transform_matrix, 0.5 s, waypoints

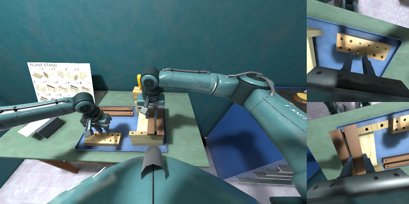R 411 10 162, -1 0 -100, 1 100 0, 31. L 375 251 83, 1 -1 -100, 3 100 -1, 27. Base. Head 0 45. Camera 111 0 558, 71 0 -71, 0 -100 0
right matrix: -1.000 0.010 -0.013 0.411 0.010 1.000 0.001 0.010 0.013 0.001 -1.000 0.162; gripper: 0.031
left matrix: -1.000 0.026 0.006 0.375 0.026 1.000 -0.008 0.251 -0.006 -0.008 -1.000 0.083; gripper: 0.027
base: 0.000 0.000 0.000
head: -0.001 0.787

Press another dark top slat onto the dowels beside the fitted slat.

right matrix: -1.000 0.008 -0.008 0.411 0.008 1.000 -0.006 0.010 0.008 -0.006 -1.000 0.154; gripper: 0.000
left matrix: -1.000 0.026 0.006 0.375 0.026 1.000 -0.009 0.251 -0.006 -0.009 -1.000 0.083; gripper: 0.020
